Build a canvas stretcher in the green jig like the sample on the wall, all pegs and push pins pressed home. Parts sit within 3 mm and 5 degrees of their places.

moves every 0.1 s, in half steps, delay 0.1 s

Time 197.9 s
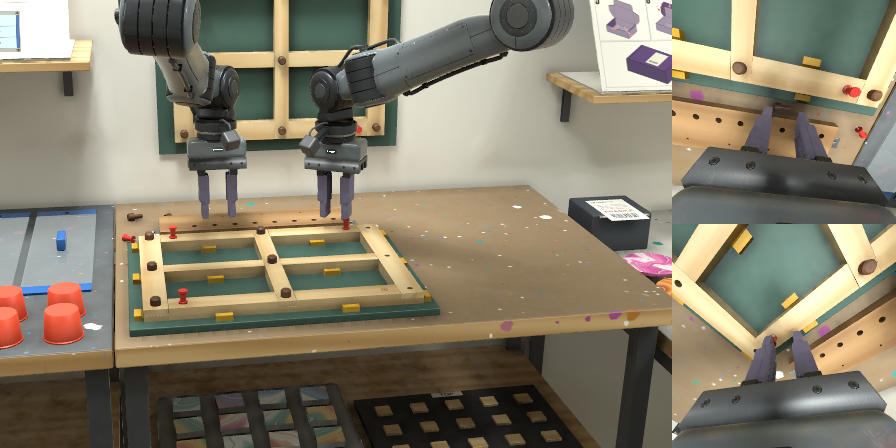C519 R503637657501600499405501531027e570546610 L453640658503599485402500480034e446546586

R499476499 L507516490454500489500
L506516494472500494500
L500518494486500497500
L500520500
L500520500
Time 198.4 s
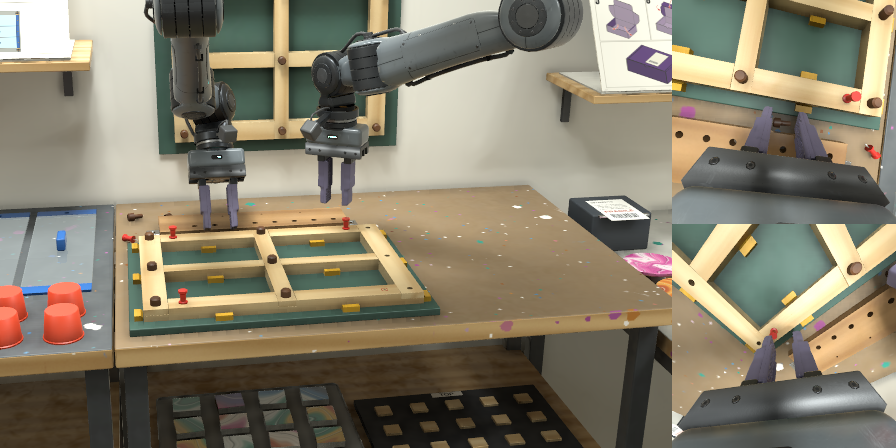C519 R503632657500600500405500531027e573546609 L454645656511587451402501480034e450544611

L500518500501500501497
L500512500
hold
hold
hold
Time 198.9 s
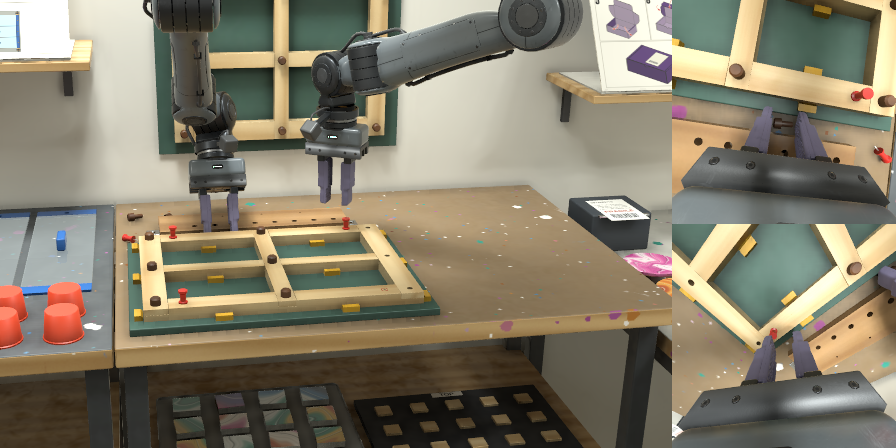C519 R503632657500600500405500531027e573546609 L454648656510587452402500480034e449543615

L500500500500500500497
hold
L500500500500500500497
hold
hold
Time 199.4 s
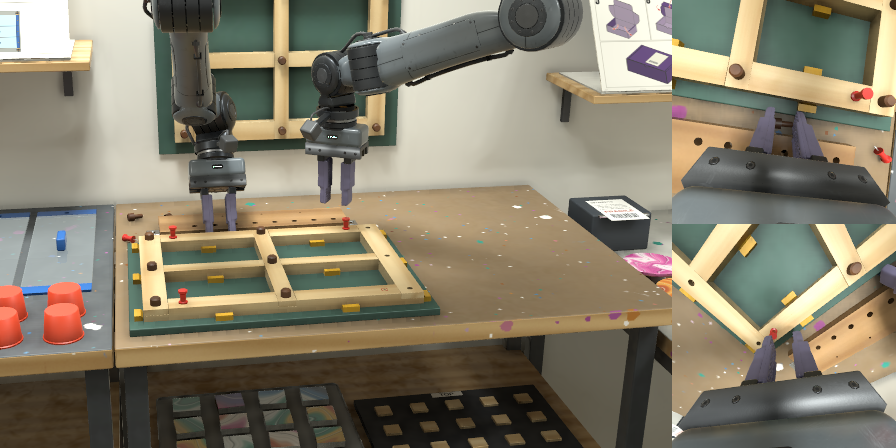C519 R503632657500600500405500531027e573546609 L454648656510587452402500480027e449543615

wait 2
L500478500
L499458501500502500500
L497454508500510500500
L497460523500522500500
L493478542503540500500
